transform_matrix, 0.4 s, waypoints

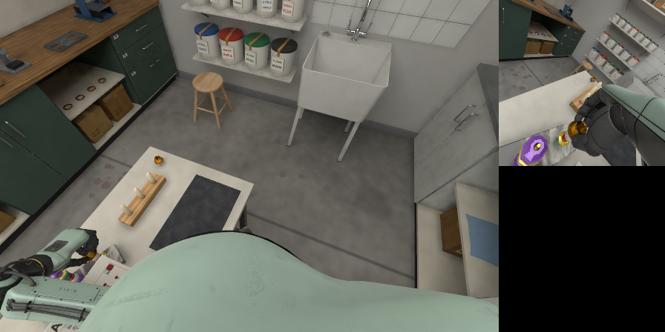R 423 413 146, 1 1 -100, 90 -43 0, 22, tips 19 34 149, 31 75 150, 8 75 149, -13 51 68. Base. Camera 97 -22 878, 53 -18 -83, -32 -95 0
matrix: 0.427 0.904 0.006 0.423 0.904 -0.427 0.006 0.413 0.008 0.003 -1.000 0.146; gripper: 0.022; thumb: 0.019 0.034 0.149; index: 0.031 0.075 0.150; middle: 0.008 0.075 0.149; ring: -0.013 0.051 0.068
base: 0.000 0.000 0.000

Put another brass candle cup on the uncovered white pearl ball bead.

matrix: 0.424 0.906 0.000 0.423 0.906 -0.424 0.001 0.413 0.001 -0.001 -1.000 0.145; gripper: 0.028; thumb: 0.019 0.031 0.149; index: 0.031 0.079 0.150; middle: 0.008 0.079 0.149
